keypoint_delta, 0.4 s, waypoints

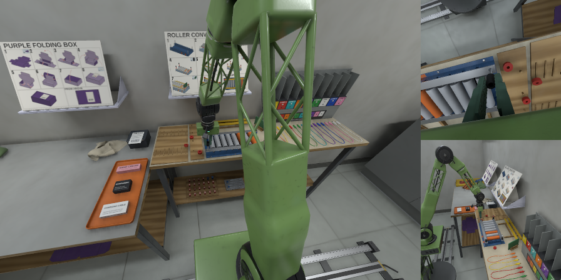R -14 543 574, -1 100 0, -99 -1 -14, 17. Base. Camera 627, 0 66 75, 100 0 0

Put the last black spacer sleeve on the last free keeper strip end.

R500508500492501499507501501 B500500500
